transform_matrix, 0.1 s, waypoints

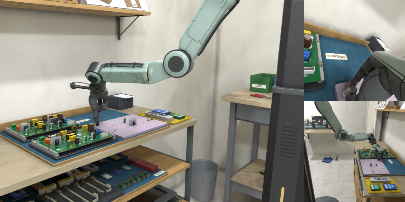R 692 8 58, 2 -4 -100, 54 -84 4, 12, tips 19 33 149, 21 76 151, 8 52 89, -13 49 80. Base. Camera -158 1022 418, 47 -86 -21, -87 -49 1
matrix: 0.839 0.544 0.021 0.692 0.545 -0.838 -0.035 0.008 -0.002 0.041 -0.999 0.058; gripper: 0.012; thumb: 0.019 0.033 0.149; index: 0.021 0.076 0.151; middle: 0.008 0.052 0.089; ring: -0.013 0.049 0.080
base: 0.000 0.000 0.000

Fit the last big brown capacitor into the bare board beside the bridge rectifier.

matrix: 0.839 0.544 0.021 0.691 0.545 -0.838 -0.035 0.008 -0.002 0.041 -0.999 0.058; gripper: 0.000; thumb: 0.019 0.034 0.148; index: 0.021 0.072 0.149
